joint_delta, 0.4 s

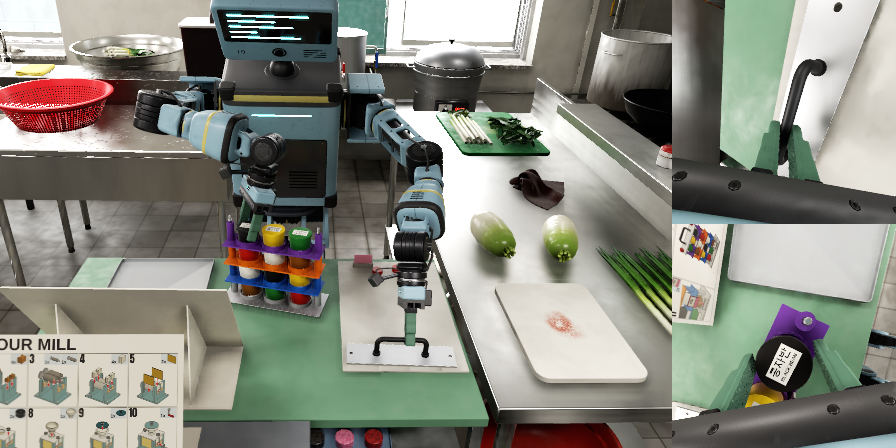R joints 124 12 -105 88 -85 93 -40, 503 -70 1050, 11 -27 -96, -92 -39 0, 66. L joints 100 28 -101 47 82 -44 -67, 742 307 904, 52 -2 -85, -85 4 -53, 11. Torso joints 471. Base. Camera 1737 84 1733, -88 4 -47, 4 100 3

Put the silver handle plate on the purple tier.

R520502499502518504496500 L515510499525494487515489 B500500500
